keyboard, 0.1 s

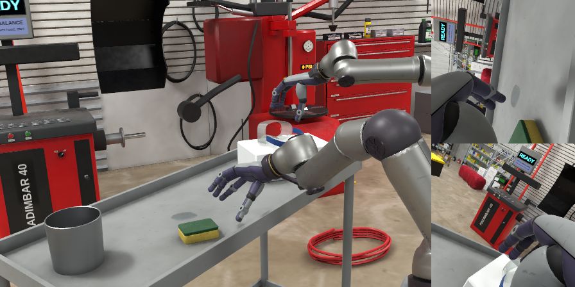R 211 278 1429, -29 95 14, -61 -30 73, 84, tips 16 1 137, 27 101 138, 5 102 138, -16 102 134. L 16 464 1123, -64 75 -16, 38 13 -92, 106, tips 17 12 136, 28 -115 137, 5 -116 138, -18 -116 134. Camera 1509, -1 25 97, 100 5 0

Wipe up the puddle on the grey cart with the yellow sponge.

R> x1 L> a3 f5 j1
